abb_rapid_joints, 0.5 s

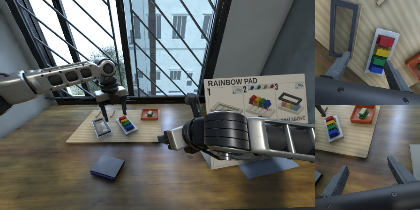R joints 85 25 -83 126 -132 75 -115, 410 48 101, 56 46 -69, 63 -78 0, 80. L joints 101 56 -94 91 96 -95 87, 476 311 86, 0 0 -100, 78 -62 0, 70. Torso joints 230. Base. Camera 127 24 378, 84 23 -50, 26 -96 0
T_ROB_R: MoveAbsJ [85.1,25.3,-83.0,126.3,-131.9,74.7,-115.1], vmax, fine, tool0;
T_ROB_R: g_MoveTo 80.0;
T_ROB_L: MoveAbsJ [101.0,56.0,-93.9,90.8,96.1,-95.4,86.5], vmax, fine, tool0;
T_ROB_L: g_MoveTo 69.9;
Set_torso [229.9];
Set_base [0.0,0.0,0.0];

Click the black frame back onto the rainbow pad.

T_ROB_R: MoveAbsJ [85.0,25.3,-83.2,126.3,-132.1,74.6,-115.1], vmax, fine, tool0;
T_ROB_L: MoveAbsJ [101.8,66.9,-95.2,93.9,94.8,-95.6,78.7], vmax, fine, tool0;
Set_torso [231.4];
